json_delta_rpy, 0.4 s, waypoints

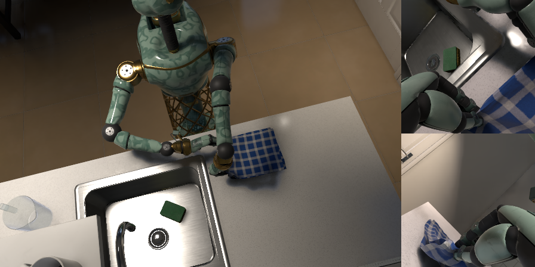R 367 74 967, 6 68 -73, 5 73 68, 0, tips 13 33 105, 18 43 106, 4 45 106. L 480 73 966, 2 44 -90, -10 90 43, 0, tips 14 -33 105, 18 -44 106, 5 -42 105. Camera 874 36 2182, -42 -1 -91, 21 97 -11

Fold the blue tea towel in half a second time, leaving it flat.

{"right": {"position": {"x": 0.1, "y": -27.2, "z": -37.5}, "rotation": {"roll": -2.5, "pitch": 0.4, "yaw": 0.5}, "thumb": {"thumb_x": 4.7, "thumb_y": 35.5, "thumb_z": -19.7}, "index": {"index_x": -2.4, "index_y": -22.6, "index_z": -12.2}, "middle": {"middle_x": -0.2, "middle_y": -13.7, "middle_z": -7.8}}, "left": {"position": {"x": 3.0, "y": -27.6, "z": -36.8}, "rotation": {"roll": 2.2, "pitch": 3.1, "yaw": -0.4}, "thumb": {"thumb_x": 4.1, "thumb_y": -35.7, "thumb_z": -21.0}, "index": {"index_x": -2.6, "index_y": 24.8, "index_z": -13.7}, "middle": {"middle_x": -1.0, "middle_y": 10.6, "middle_z": -6.4}}}
